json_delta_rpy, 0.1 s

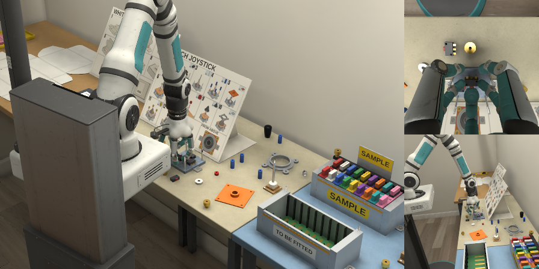R 448 96 848, 0 0 -100, 90 44 0, 34, tips 0 -35 147, 33 -10 147, 13 16 147, 12 -17 93, -19 -7 147. Base. Camera -980 -1042 2034, 69 50 -52, 59 -81 0

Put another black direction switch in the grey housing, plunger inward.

{"arm": {"position": {"x": 0.7, "y": 0.0, "z": -2.0}, "grip": 0.12}}
